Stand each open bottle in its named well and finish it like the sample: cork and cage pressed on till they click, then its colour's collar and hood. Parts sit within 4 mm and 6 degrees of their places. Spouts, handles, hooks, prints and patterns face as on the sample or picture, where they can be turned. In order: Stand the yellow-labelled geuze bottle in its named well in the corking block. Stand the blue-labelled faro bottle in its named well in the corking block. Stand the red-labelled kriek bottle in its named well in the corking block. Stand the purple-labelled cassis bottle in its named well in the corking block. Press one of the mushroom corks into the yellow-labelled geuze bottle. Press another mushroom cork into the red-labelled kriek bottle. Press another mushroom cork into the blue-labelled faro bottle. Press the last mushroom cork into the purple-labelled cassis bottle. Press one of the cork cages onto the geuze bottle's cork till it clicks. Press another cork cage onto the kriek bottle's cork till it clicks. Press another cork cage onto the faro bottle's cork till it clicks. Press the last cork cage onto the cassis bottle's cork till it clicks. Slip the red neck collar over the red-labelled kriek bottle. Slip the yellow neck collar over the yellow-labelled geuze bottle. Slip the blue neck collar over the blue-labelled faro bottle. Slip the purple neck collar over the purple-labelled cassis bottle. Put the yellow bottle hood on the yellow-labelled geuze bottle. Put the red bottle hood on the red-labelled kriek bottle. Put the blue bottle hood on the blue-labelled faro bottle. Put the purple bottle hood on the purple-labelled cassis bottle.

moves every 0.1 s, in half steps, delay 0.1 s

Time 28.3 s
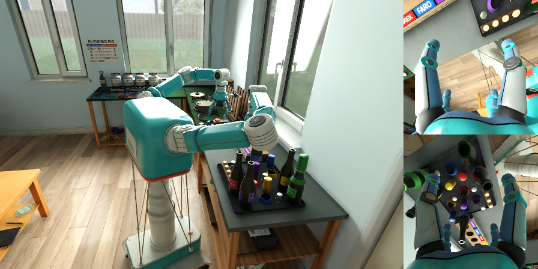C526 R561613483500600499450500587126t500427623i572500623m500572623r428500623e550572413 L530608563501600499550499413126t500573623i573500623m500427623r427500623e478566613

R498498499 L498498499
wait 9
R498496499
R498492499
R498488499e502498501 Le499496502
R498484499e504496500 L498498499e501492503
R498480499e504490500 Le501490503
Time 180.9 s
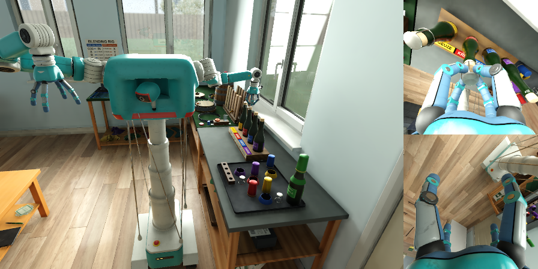C526 R373558440499600501599501514126t500427623i572500623m500572623r428500623e313526473 L594620633500600500599500489015t500514622i515500622m500486622r484500622e523575623

L496532500t500504501i504500501m500497501r497500501e495522493
L494526499t500510501i509500501m500490501r492500501e495522493
L497526498t500513501i512500501m500483504r489500501
Lt500505501i505500501m500486506r496500501
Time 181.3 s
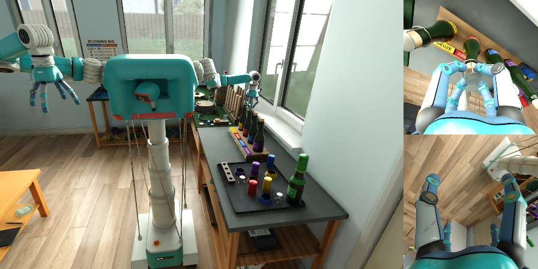C526 R372559440500600501599500514126t500427623i572500623m500572623r428500623e313526473 L593624634500600501599500489019t500523623i522500623m500490615r478500623e522578622

L500500500t500502500i504500500m500480509r497500500
L498482499t500496500i496500500m500487510r504500500
L498480499t500489500i489500500m500498507r511500500
L498484499t500497499i496500499m500498502r504500499
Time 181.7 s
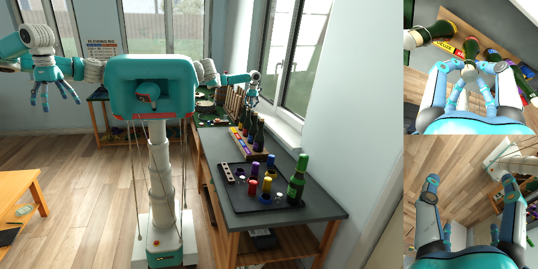C526 R373558440499600501599501514126t500427623i572500623m500572623r428500623e313526473 L593622633500600500599500489028t500521623i521500623m500479623r479500623e522577622

Lt500498498i496500498m500503498r504500498
Lt500497499i495500498m500505498r504500498
Lt500497501i497500501m500503501r503500501
Lr501500501
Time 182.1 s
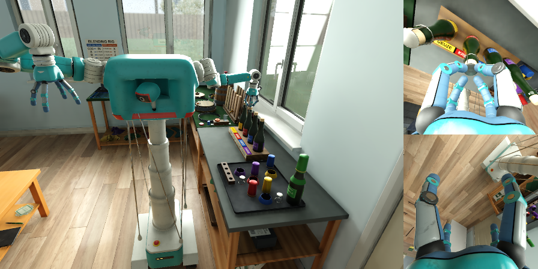C526 R373558440499600501599501514126t500427623i572500623m500572623r428500623e313526473 L593621633500600500599500489019t500516622i515500622m500484622r484500622e522576622

Lt500497501i498500501m500503501r502500501
Lt500498499i498500499m500503499r502500499
Lt500497499i496500499m500504498r504500499
Lt500499500i499500500m500501500r501500500
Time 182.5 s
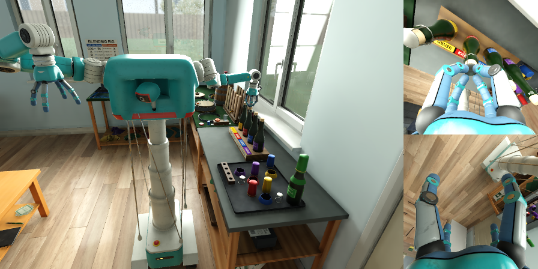C526 R373558440499600501599501514126t500427623i572500623m500572623r428500623e313526473 L593621633500600500599500489013t500513622i513500622m500487622r487500622e522576622

L500504500t500496499i494500498m500506498r505500498
L500512500t500491496i488500494m500513494r511500494
L500518500t500501500i500500501m500500501r499500500
L497524501t500499500i497500499m500503499r503500500
L496530502t500496499i494500497m500506497r506500498
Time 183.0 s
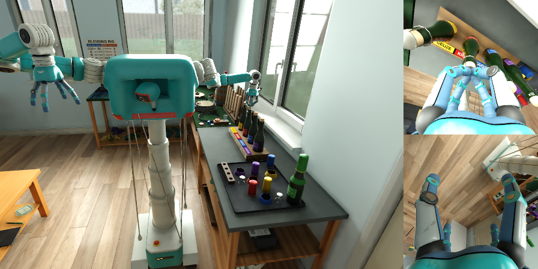C526 R372558440500600501599500514126t500427623i572500623m500572623r428500623e313526473 L594622633501600501599499488003t500509620i508500620m500493620r491500620e522577622

L496534502t500497499i495500497m500505497
L495536501t500498499i496500498m500504498r504500498
Lt500499500i498500499m500502499r502500499
Li497500499m500503499
